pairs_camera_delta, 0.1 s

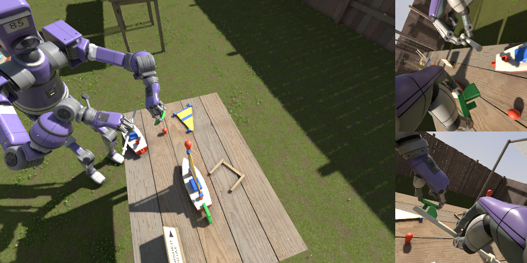R -284 -12 804, 39 45 80, 91 -8 -40, 5, tips 16 36 124, 24 55 125, 6 55 126, -10 43 56. L -162 -79 876, 42 60 68, 15 -78 60, 32, tips 15 -14 124, 15 -77 125, 6 -45 63, -10 -43 56. Base. Camera 812, -1 -62 -79

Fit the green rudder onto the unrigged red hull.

R: position x=+0 y=+0 z=+0 grip=-5 thumb thumb_x=+2 thumb_y=+12 thumb_z=-4 index index_x=-1 index_y=-6 index_z=-2 middle middle_x=+0 middle_y=-6 middle_z=-3 ring ring_x=+0 ring_y=+0 ring_z=+0 | L: position x=+0 y=+0 z=+0 grip=-15 thumb thumb_x=+2 thumb_y=-21 thumb_z=-4 index index_x=+2 index_y=+21 index_z=-4 middle middle_x=+0 middle_y=+0 middle_z=+0 ring ring_x=+0 ring_y=+0 ring_z=+0 | base forward=+2 left=-18 turn_left=+1.1
